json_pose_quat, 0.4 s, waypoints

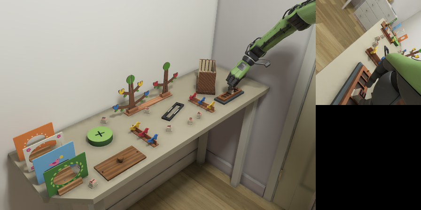R 97 -642 56, 16 -27 -95, 90 44 3, 15, tips 15 26 124, 15 68 126, 7 43 74, -10 40 66. Base. Camera 944 511 818, -30 -79 -54, -94 35 2
{"arm": {"position": [0.097, -0.642, 0.056], "rotation": [0.143, 0.525, 0.836, -0.075], "gripper": 0.015, "thumb": [0.015, 0.026, 0.124], "index": [0.015, 0.068, 0.126], "middle": [0.007, 0.043, 0.074], "ring": [-0.010, 0.040, 0.066]}, "base": [0.000, 0.000, 0.000]}

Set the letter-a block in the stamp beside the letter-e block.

{"arm": {"position": [0.131, -0.629, 0.079], "rotation": [0.076, 0.543, 0.835, -0.041], "gripper": 0.018, "thumb": [0.015, 0.024, 0.124], "index": [0.015, 0.070, 0.125], "middle": [0.006, 0.043, 0.073], "ring": [-0.010, 0.041, 0.065]}}
